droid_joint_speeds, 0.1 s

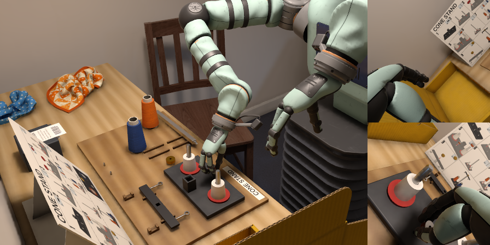R joints 94 42 -102 113 59 -71 118, 478 -40 64, 0 0 -100, 97 24 0, 10, tips 13 27 104, 19 45 105, 5 53 105. L joints 89 84 -51 113 113 -101 83, 500 270 359, 0 0 -100, -100 0 0, 81, tips 13 10 103, 18 -89 104, 3 -90 105. Torso joints 239. Base. Camera 892 671 747, -36 -76 -54, -88 46 -6

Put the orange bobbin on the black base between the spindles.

[-0.08, -0.04, -0.01, -0.06, -0.08, 0.01, 0.01, 0.99, 0.000, 0.000, 0.000, 0.000, 0.000, 0.000, 0.000, 0.000, 0.000, 0.00, 0.00, 0.00, 0.00, 0.00, 0.00, 0.00, 0.00, 0.000, 0.000, 0.000, 0.000, 0.000, 0.000, 0.000, 0.000, 0.000, 0.000, 0.000, 0.000, 0.00]
